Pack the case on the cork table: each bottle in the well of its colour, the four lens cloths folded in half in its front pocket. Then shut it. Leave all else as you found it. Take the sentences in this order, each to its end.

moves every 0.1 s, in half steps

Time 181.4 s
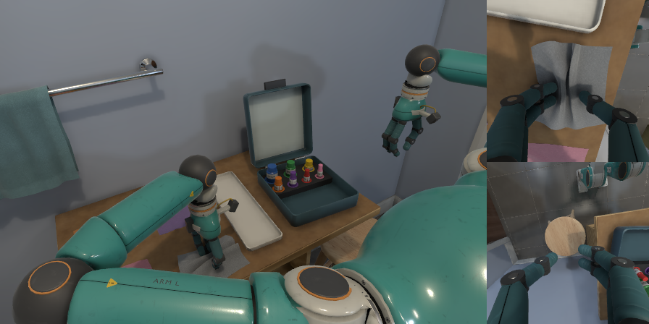C533 R606612435500600500408500460031t500476646i512523647m488523646e678572421 L476642373500600499552499414037t500527645i512474647m488473647e442583307

L500496500t500518501i500482501m500483500
Lt500513500i500487500
hold
L500500500
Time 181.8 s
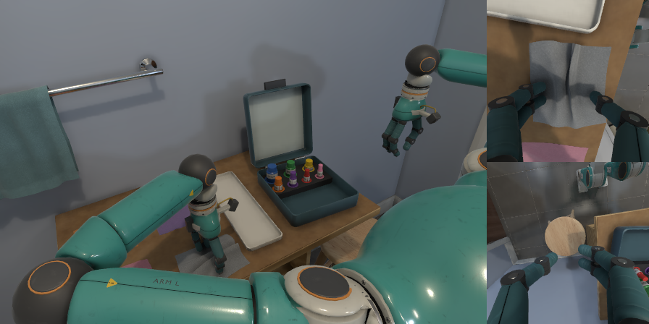C533 R606612435500600500408500460031t500476646i512523647m488523646e678572421 L476642373500600499552499414067t500543646i512459647m488458647e442583307

hold
L500500500498500498500
L500498500491500495500
L500496502489500491500
L500496502489500491500
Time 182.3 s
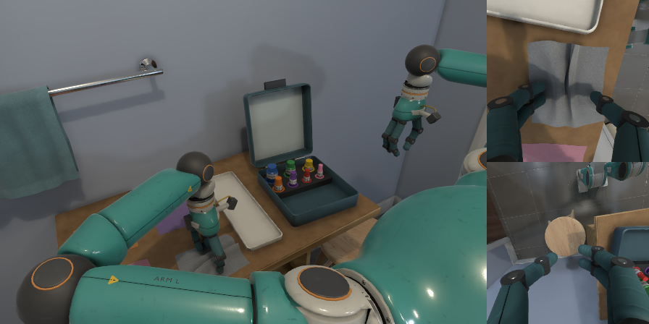C533 R606612435500600500408500460031t500476646i512523647m488523646e678572421 L476641373504600494552493415068t500543646i512458647m488458647e442584309

L498498500489500493500
L498500500491500495500
L500500502495500497500
hold
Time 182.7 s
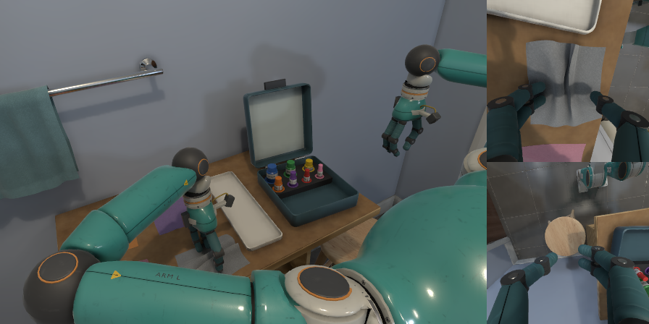C533 R606612435500600500408500460031t500476646i512523647m488523646e678572421 L476641373508599488551486415068t500543646i512458647m488458647e442584312

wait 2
L500502500
hold
L500504498
hold
L500502500
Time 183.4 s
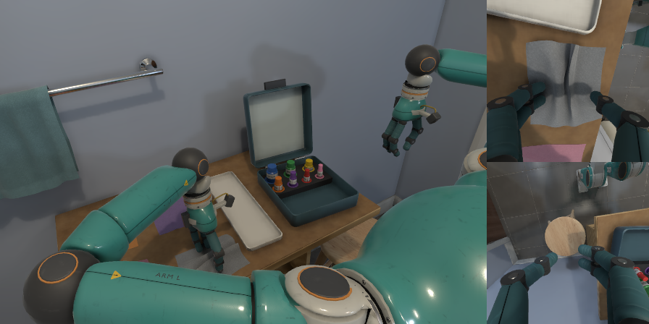C533 R606612435500600500408500460031t500476646i512523647m488523646e678572421 L476641373508599488551486415068t500543646i512458647m488458647e442584312

hold
hold
L498502502
L497504505i500499500
L495504507
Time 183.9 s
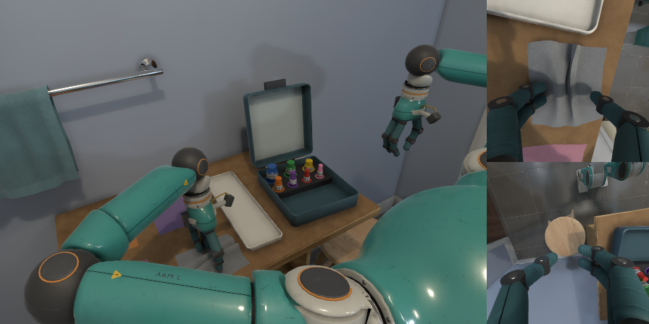C533 R606612435500600500408500460031t500476646i512523647m488523646e678572421 L476641373508599488551486415066t500543646i512460647m488460646e442585312

L493502509
L493502511i500497500
L493504511m500497500
L493504511
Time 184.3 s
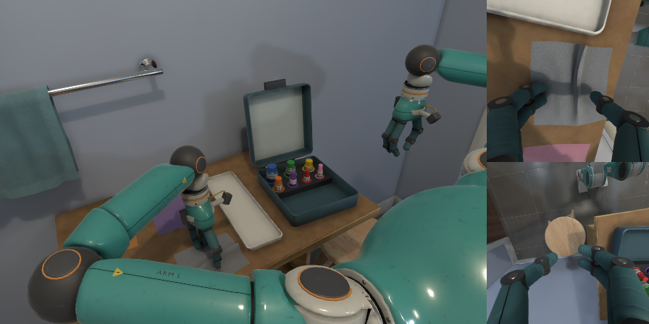C533 R606612435500600500408500460031t500476646i512523647m488523646e678572421 L475641376508599488551486415066t500543646i512460646m488460646e442585313

L493504511i500496500m500496500
L493504511
L493504511i500495500m500495501
L493504511m500495501
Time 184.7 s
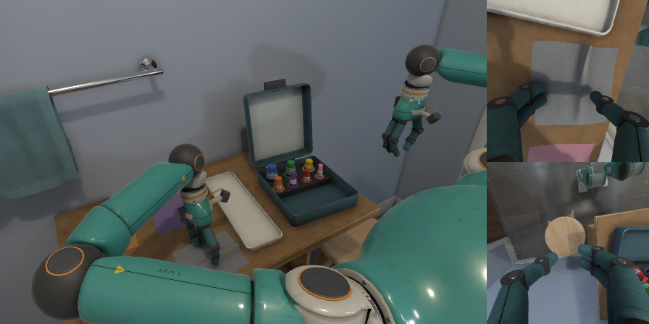C533 R606612435500600500408500460031t500476646i512523647m488523646e678572421 L474641378508599488551486415066t500543646i512459646m488460646e442585315

L493504511i500495501m500494501
L493504511
L493504511i500496501
L493504511i500495500m500493500
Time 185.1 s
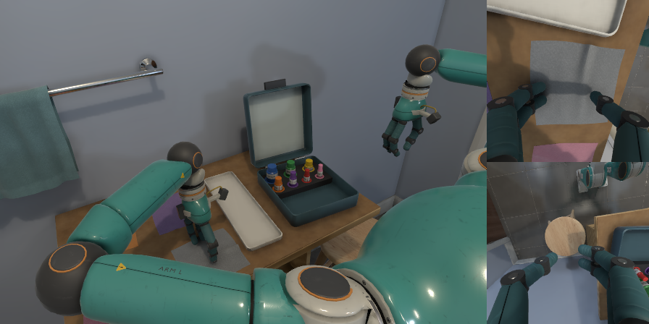C533 R606612435500600500408500460031t500476646i512523647m488523646e678572421 L472641380508599489551486415067t500543646i512459647m488460647e442586317

L493504511
L493504511m500493500
L493504509
hold
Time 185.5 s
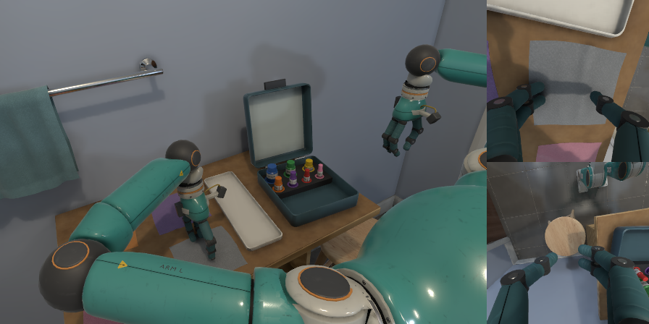C533 R606612435500600500408500460031t500476646i512523647m488523646e678572421 L471641382508599489551486415069t500543646i512457646m488457646e442586318

L497504505
Li500498501
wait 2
Lm500496500
Li500498500m500497500
L500500500m500498501
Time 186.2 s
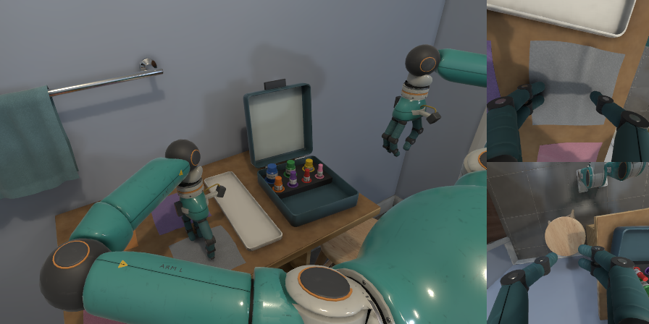C533 R606612435500600500408500460031t500476646i512523647m488523646e678572421 L471641382508599489551486415069t500543646i512457647m488456646e442586318

L500498500
L500496500t500493500i500506500m500506500
L500492500500502502500t500488500i500511500m500511500
L500492498502502502500t500488500i500512500m500511500
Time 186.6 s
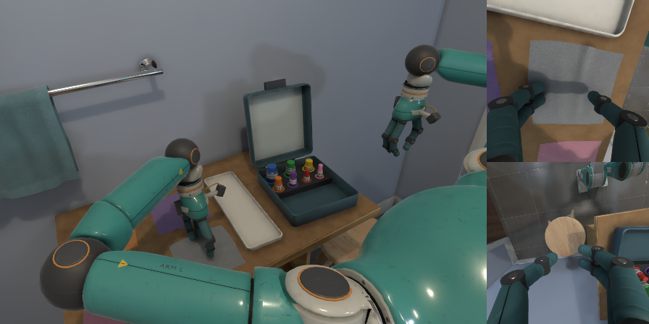C533 R606612435500600500408500460031t500476646i512523647m488523646e678572421 L471640382507599488551486415060t500537646i512461647m488460647e442586319

L501496496505502503500t500488500i500512500m500512500
L503500494506502503500t500489500i500512500m500513500
L505500491506502503500t500494500i500511500m500513500
L503500492507502505500t500496500i500506500m500506500
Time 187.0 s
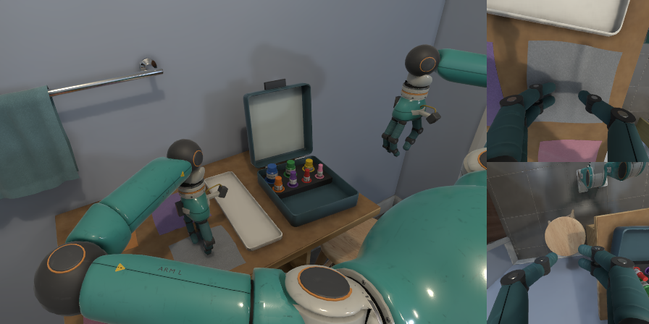C533 R606612435500600500408500460031t500476646i512523647m488523646e678572421 L471640381505600493550491414032t500524646i512475647m488475647e442585316

L503502494509502505500t500498499i500502499m500502499
L503502494507502505500t500499500i500502500m500502500
L503502494506502503500m500502500
L503502495506502503500i500501500
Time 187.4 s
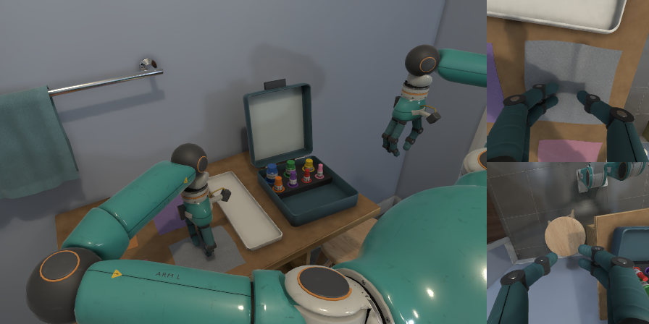C533 R606612435500600500408500460031t500476646i512523647m488523646e678572421 L472640379501600498549498413027t500522645i512479647m488478647e442585312

L501504496505502503500
L501504496505502503500
hold
L500504498502502502500
